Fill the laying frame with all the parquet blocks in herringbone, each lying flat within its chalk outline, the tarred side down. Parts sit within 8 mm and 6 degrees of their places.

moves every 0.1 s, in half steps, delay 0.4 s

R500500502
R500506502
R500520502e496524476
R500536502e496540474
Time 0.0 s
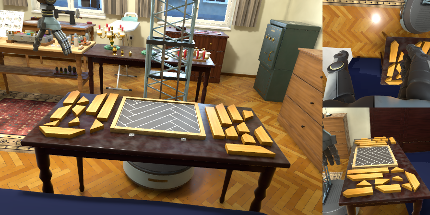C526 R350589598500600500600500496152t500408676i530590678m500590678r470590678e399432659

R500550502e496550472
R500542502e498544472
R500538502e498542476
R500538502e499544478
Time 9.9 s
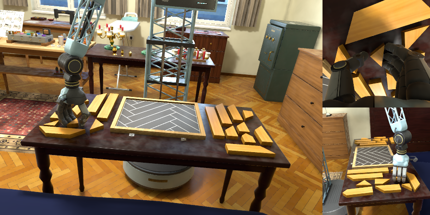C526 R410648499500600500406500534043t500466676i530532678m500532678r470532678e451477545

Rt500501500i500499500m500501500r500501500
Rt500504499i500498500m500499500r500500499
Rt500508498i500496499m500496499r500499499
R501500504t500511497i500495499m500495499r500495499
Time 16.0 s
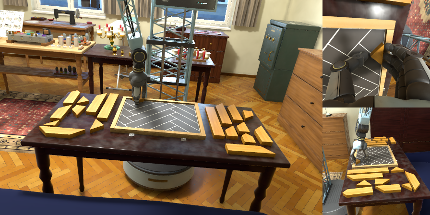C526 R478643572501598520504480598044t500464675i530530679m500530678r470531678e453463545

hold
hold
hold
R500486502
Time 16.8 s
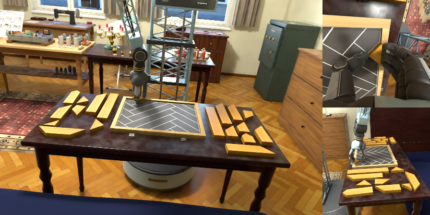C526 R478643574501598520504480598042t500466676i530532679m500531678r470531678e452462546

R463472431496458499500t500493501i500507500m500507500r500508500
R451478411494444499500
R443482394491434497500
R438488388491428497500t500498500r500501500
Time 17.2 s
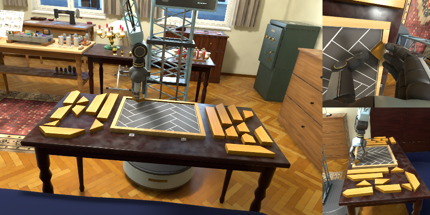C526 R477636571500598520500480598042t500466675i530532679m500531678r470531678e456455544

R436494389491428495500
R438500388491428495500
R436506389493428493500
R436512389493428493500
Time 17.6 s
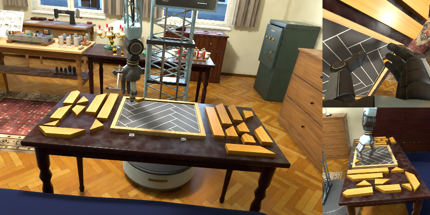C526 R467631552495599514462485591054t500461676i530538679m500538679r470538678e472446538

R438516388495430493500
R443518396495438493500e468558501
R449518407495446493500e459562507
R459516434497460494500
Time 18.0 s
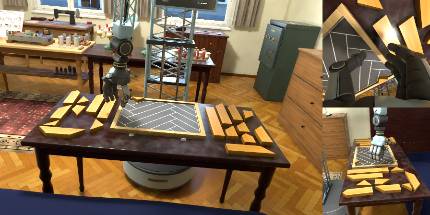C526 R453630527494600505419492558055t500460676i530539679m500538679r470539678e475446537

R473510456497474496500
R488506478
hold
R501502504498500500500
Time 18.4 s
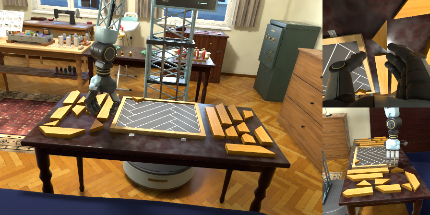C526 R441633504498600501401498515055t500460676i530539679m500538679r470539678e466454538

hold
hold
hold
hold
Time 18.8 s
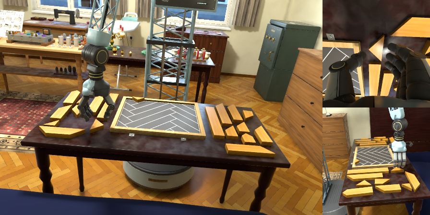C526 R437635497500600501400500503055t500460676i530539679m500538679r470539678e463458539

R502500500
hold
R502500500
hold
hold
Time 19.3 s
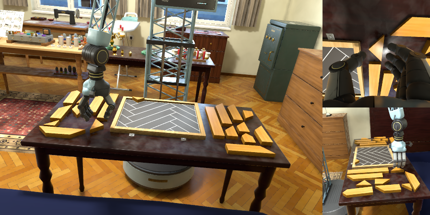C526 R437635497500600500400500503055t500460676i530539679m500538679r470539678e463458539

hold
R501524504
R501546506
R501554506
R500546502
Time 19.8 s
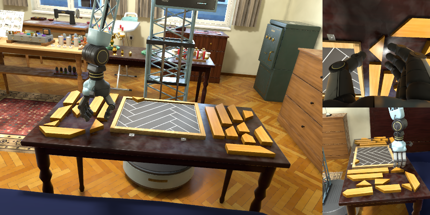C526 R438635497500600500400500503055t500460676i530539679m500538679r470539678e464458539

R501534504
R501524504t500502500i500497500m500497500r500498500
R500512502t500506500i500494500m500494500r500495500
Rr500495500
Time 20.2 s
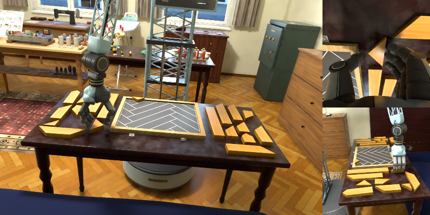C526 R438644497500600500400500503055t500460676i530539679m500538679r470539678e463467538

R502502502t500506500i500494500m500494500r500495500
Rt500502499i500498499m500498499r500499499
Rt500506498i500497499m500496499r500498499
Rt500510497i500495498m500495498r500496499
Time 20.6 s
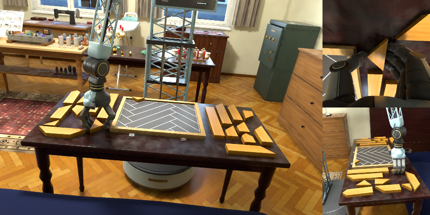C526 R438647498500600500400500503049t500463676i530535679m500535679r470535678e463470538

Rt500511497m500494498r500495499
Ri500494499
R500498502t500510498m500494499
R501484504
R503466504
R509448509
R521438515500496498500
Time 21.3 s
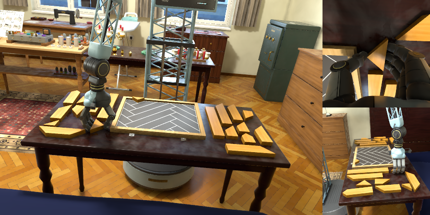C526 R438648497500600500400500503047t500464676i530534678m500534678r470534678e463470538

R543442530502492498500
R566454544502488498500
R590472557501484496500
R602484567501480496500
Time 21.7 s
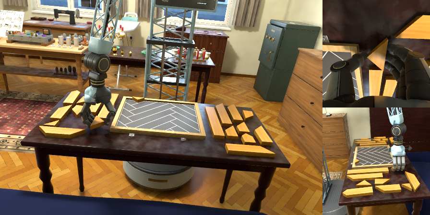C526 R440639498500600500400500502047t500464676i530534678m500534678r470534678e464460539

R606490570501478496500
R608490568501478496500
R608494570501480496500
R608496568501480496500
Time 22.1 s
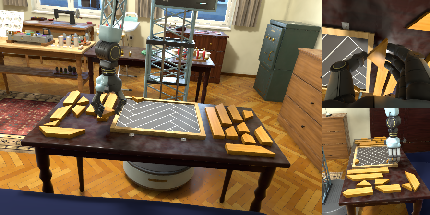C526 R452631506501600500400502494047t500464676i530534678m500534678r470534678e467450539

R608498568503480495500
R608500570503478493500
R608502570501478496500
R606504570501480496500
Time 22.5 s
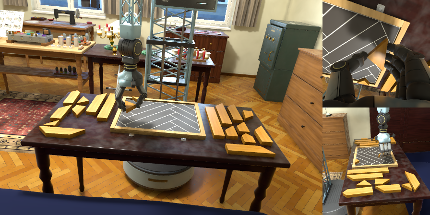C526 R478629522504600501403504476047t500464676i530534678m500534678r470534678e477443537

R608506568503480495500
R608508568503478495500
R608510568503478495500e599526474
R608512568503480495500e606528477
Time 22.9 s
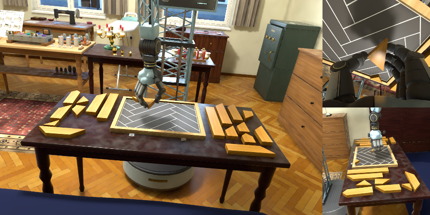C526 R499628535506600503407507463047t500464676i530534678m500534678r470534678e485443533

R608514570501480496500e609534483
R606514568502480498500e606534489
R599514563502480498500
R588512555502484498500
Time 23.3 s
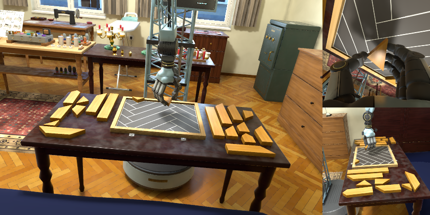C526 R522630549509599506415510449047t500464676i530534678m500534678r470534678e503447528

R568510544502488498500
R545508529502492498500
R521504515
hold
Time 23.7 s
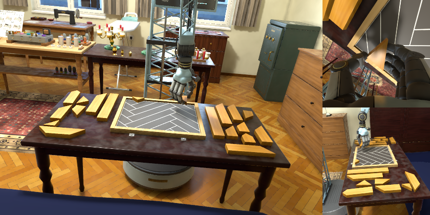C526 R547633565510599509424513436047t500464676i530534678m500534678r470534678e531455525

hold
hold
R501518504
R501534506500498500500
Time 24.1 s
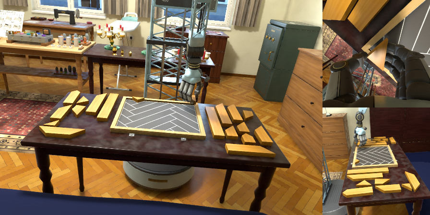C526 R556634570510599510428514432047t500464676i530534678m500534678r470534678e537457526

R501538506
R501532504t500507498i500496499m500495499r500496499
R501522504t500502500i500499500m500498500r500499500
R503514506t500499500i500501500m500501500r500501500
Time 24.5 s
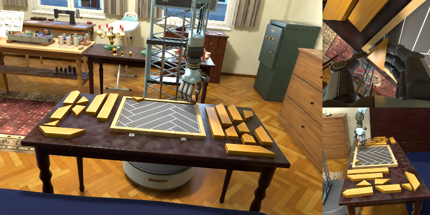C526 R556636570510599510428514432047t500464676i530534678m500534678r470534678e537461525

R503508506
R503506506t500499500i500501500m500501500r500501500
Ri500501500m500501500r500501500
Rt500497500i500503500m500503500r500503500
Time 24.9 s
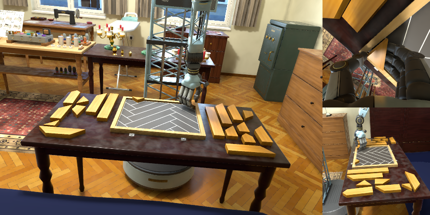C526 R556642570510599510428515432047t500463676i530534678m500534678r470534678e537465525

Rt500496500i500503500m500503500r500504500
Rt500497500m500503500r500502500
Ri500502500r500501500
R503502504
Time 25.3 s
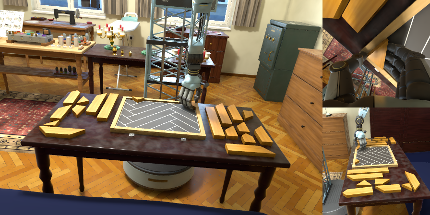C526 R556643571510599510428514432051t500462676i530536678m500536678r470536678e538467525

R505500507
R507500507
R507502505r500501500
R505502503
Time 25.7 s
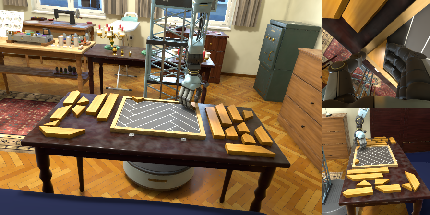C526 R556643571510599510428514432057t500459676i530539678m500539678r470539678e538467525

hold
hold
hold
R498486502
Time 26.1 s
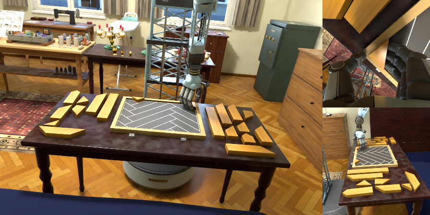C526 R558643572510599510428514432057t500459676i530539678m500539678r470539678e539467525

R498470498
R503464493498496502500
R510470484498488502500t500498500i500501500m500502500r500501500
R523474466498474502500t500495500i500505500m500505500r500505500
R534476446498460502500t500491500i500508500m500508500r500508500
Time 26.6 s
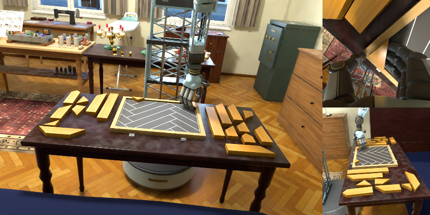C526 R558640571510599510428514432057t500459676i530539678m500539678r470539678e539463525

R544480430498444502500t500489500i500511500m500510500r500511500
R550486421496434503500t500488500i500512500m500511500r500512500
R553488415496430503500t500488500i500512500m500512500r500512500
R553490415496428503500t500488500i500512500m500512500r500512500
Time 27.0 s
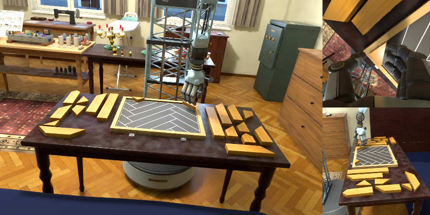C526 R560634567508599510435513425060t500458676i530540678m500541678r470540678e546456528

R553492415496428501500t500491500
R553494415494430499500
R551496415494430499500
R552500417494430499500
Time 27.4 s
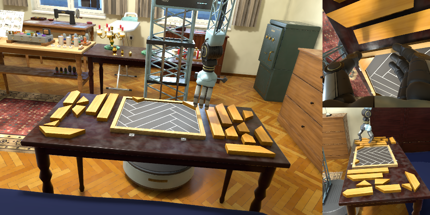C526 R570631551502599510475511404085t500445676i530554678m500553678r470554678e566446535

R552504417496430499500
R551506415496430499500
R551508415495430497500
R552510419495430495500
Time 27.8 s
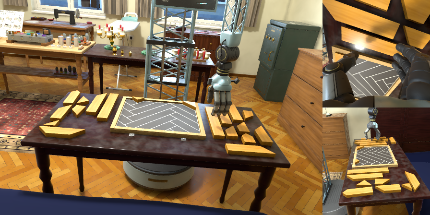C526 R581629532498600507528508404101t500437676i530561678m500561678r470562678e575444540

R550512417497430494500e437560459
R550512417497432496500e430574456
R546514422497438496500e435580462
R542514433497446494500e442578469
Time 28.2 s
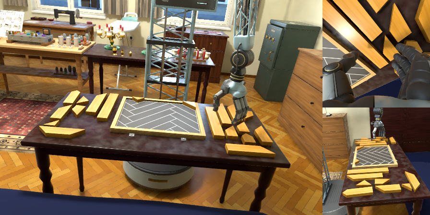C526 R592630513496600503573505432101t500437676i530562678m500561678r470562678e574448538

R533510450499460494500e458570476
R521506466499474496500e467554485
R510504486498488498500e476540490
Re487532492
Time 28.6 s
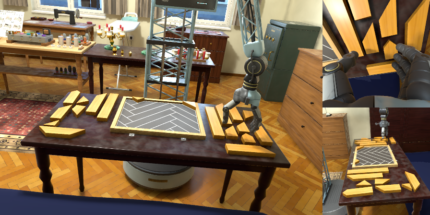C526 R603632495498600500597502476101t500437676i530562678m500561678r470562678e564459532

R501500504
hold
R501504504
R501524504
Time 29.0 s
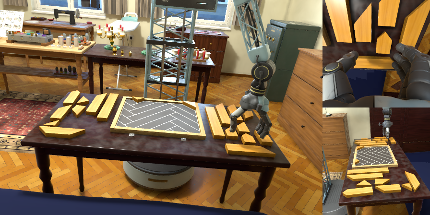C526 R608634486500600500600500498101t500437676i530562678m500561678r470562678e559466530

R501544506
R499554506
R499550504
R500538502
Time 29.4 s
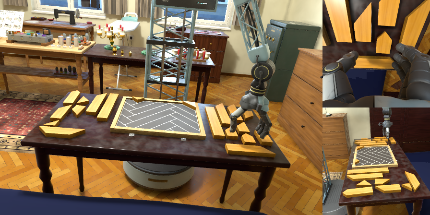C526 R608634486500600499600500498101t500437676i530562678m500561678r470562678e560466530

R498524502
R492512503
R485504504
R480500503
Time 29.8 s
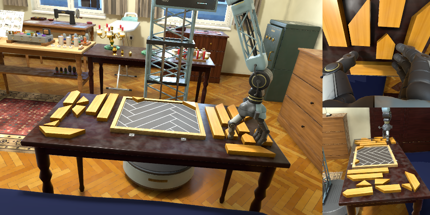C526 R608645487500600500600500497101t500437676i530562678m500561678r470562678e561477530

R478500503
R480500503
R482500503
R488500504
